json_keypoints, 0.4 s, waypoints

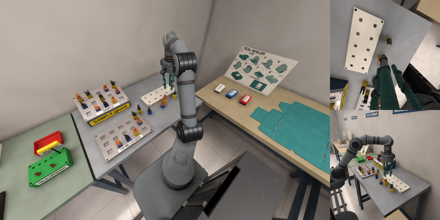R 495 -326 152, 1 0 -100, -44 -90 0, 42. Base. Camera 0 119 652, 51 -42 -75, -64 -77 0
{"arm": {"points": [493.8, -325.9, 272.5, 508.4, -298.4, 152.6, 481.0, -353.6, 152.4]}, "base": [0.0, 0.0, 0.000]}

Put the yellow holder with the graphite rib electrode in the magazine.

{"arm": {"points": [494.4, -393.3, 238.8, 506.0, -365.4, 118.7, 484.4, -423.1, 118.9]}}
